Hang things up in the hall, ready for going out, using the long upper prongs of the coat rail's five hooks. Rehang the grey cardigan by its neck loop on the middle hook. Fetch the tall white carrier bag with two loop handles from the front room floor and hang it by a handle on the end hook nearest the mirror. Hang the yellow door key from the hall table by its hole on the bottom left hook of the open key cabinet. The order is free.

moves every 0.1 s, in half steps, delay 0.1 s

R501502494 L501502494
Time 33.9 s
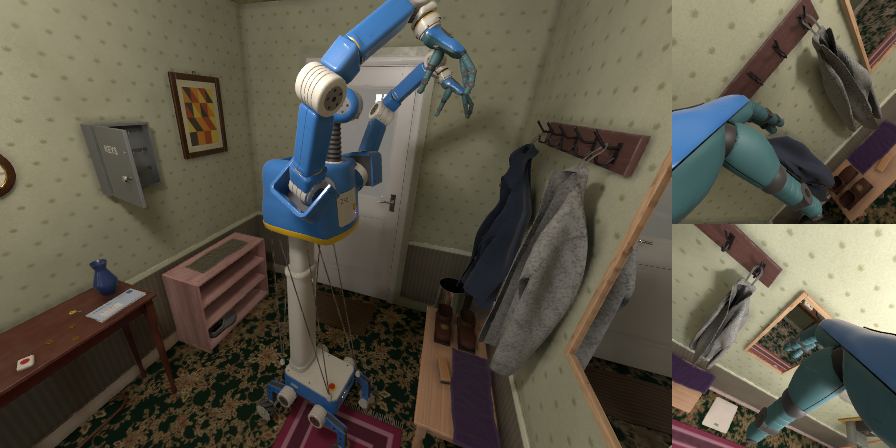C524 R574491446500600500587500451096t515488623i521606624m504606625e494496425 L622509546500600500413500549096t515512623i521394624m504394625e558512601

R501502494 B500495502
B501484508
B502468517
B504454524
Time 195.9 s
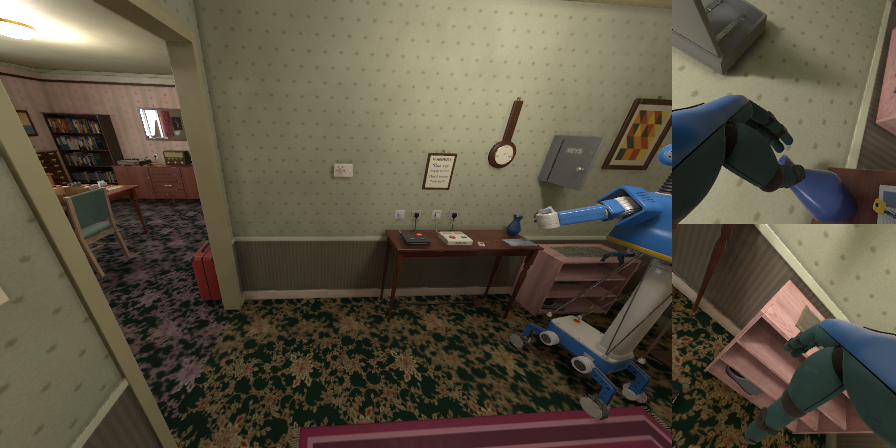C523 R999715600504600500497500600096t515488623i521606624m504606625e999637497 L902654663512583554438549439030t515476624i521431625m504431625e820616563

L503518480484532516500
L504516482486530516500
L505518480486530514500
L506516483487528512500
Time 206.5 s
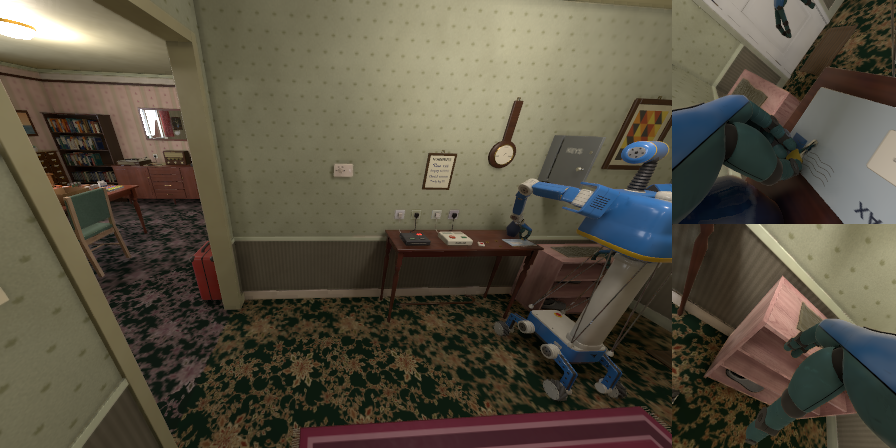C523 R998715605504600500515500599096t515488623i521606624m504606625e992638503 L904702677503600506402502518010t515467624i521441626m504442626e850587647

Lt500499500m500503500
L499502497t501496498m500501499
Lt501493497i499504498m500501498
Lt501490497i499505497m500502498
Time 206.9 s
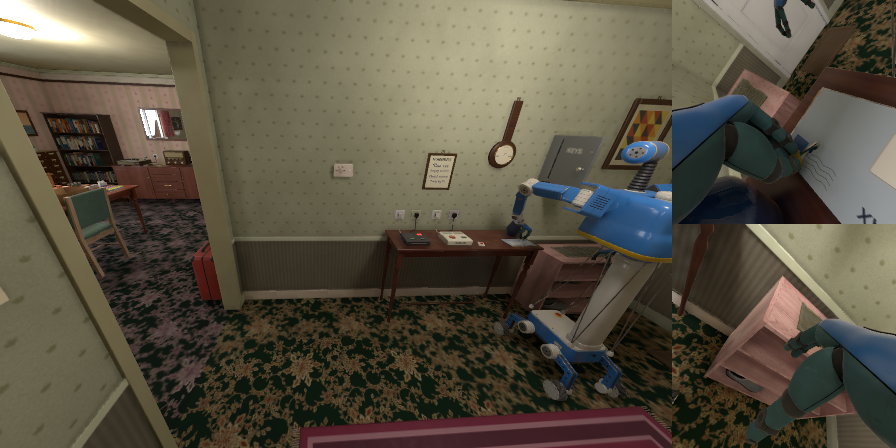C523 R998715605504600500515500599096t515488623i521606624m504606625e992638503 L904702677503600506402502518004t515465624i522447625m504446625e850587647

L499502497
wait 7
L499498497
hold
L499496497
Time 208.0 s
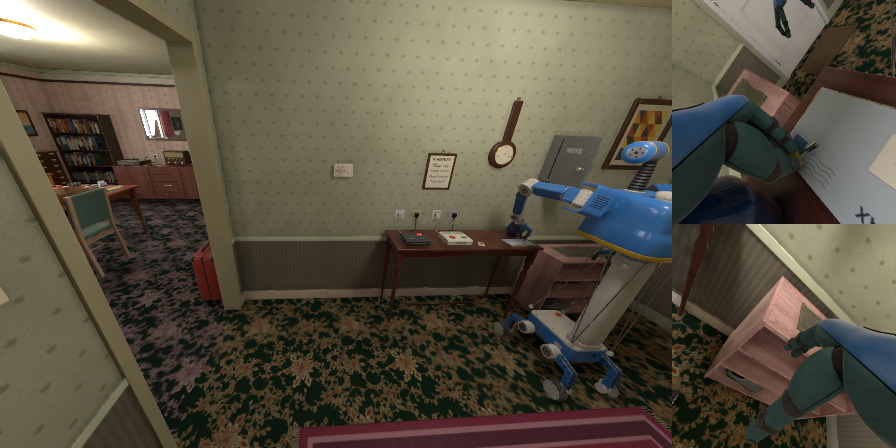C523 R998715605504600500515500599096t515488623i521606624m504606625e992638503 L904702677503600506402502518003t514464624i521445625m504448624e850587647

L499490497
L501484498
L500480500
L500474500
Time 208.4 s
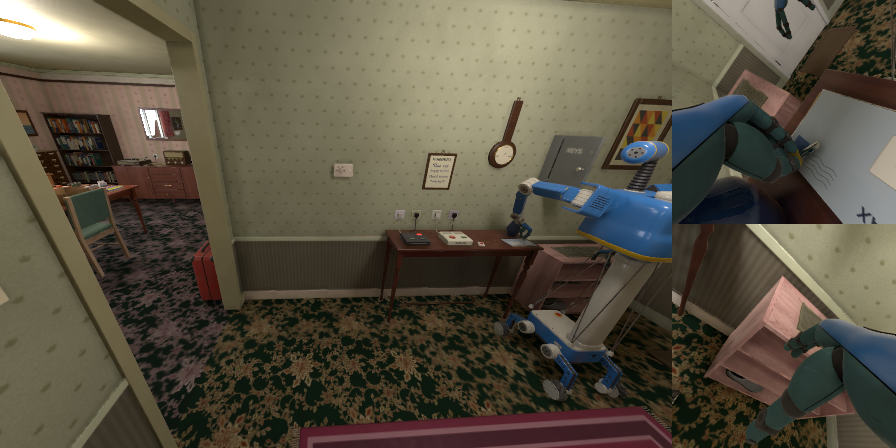C523 R998715605504600500515500599096t515488623i521606624m504606625e992638503 L904700677503600506402502518003t514464624i521445625m504448624e850585647

L499470497
L501466498
L501468498
L501478498
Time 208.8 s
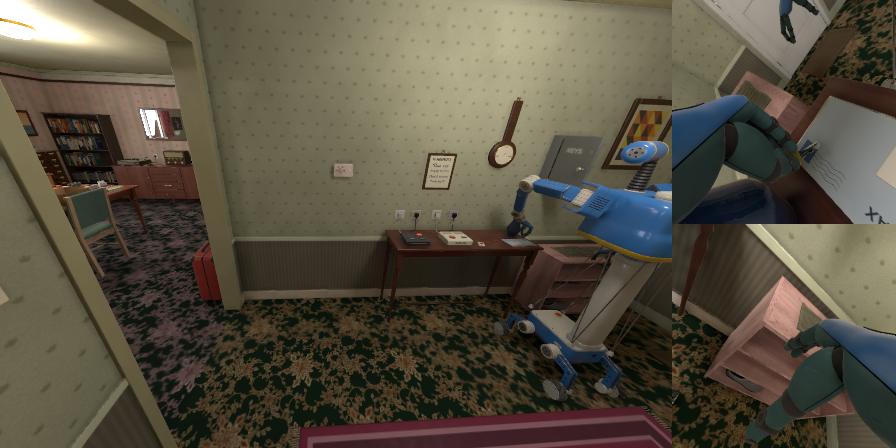C523 R998715605504600500515500599096t515488623i521606624m504606625e992638503 L904695677503600506402502518003t514464624i521445625m504448624e849581646

hold
L499496497
hold
hold
L499494497501498498500
